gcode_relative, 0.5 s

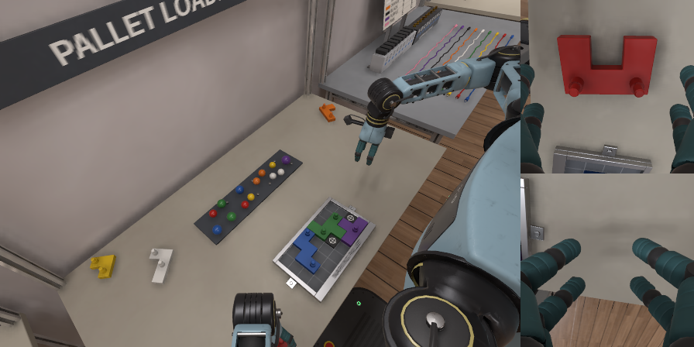R 364 -261 1011, 0 -1 -100, 23 -97 0, 40, tips 19 -28 131, 19 28 131, -19 28 131, -19 -28 131. L 270 332 934, 0 0 -100, 97 24 0, 112, tips 19 65 131, 19 -65 131, -19 -65 131, -19 65 131. Base. Camera 157 377 1651, 49 -42 -76, -72 -69 -8

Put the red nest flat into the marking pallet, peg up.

T1 G91 G1 X0.0 Y0.0 Z0.0 A0.0 B0.0 C0.0 S39.9
T2 G91 G1 X-0.5 Y0.5 Z-45.3
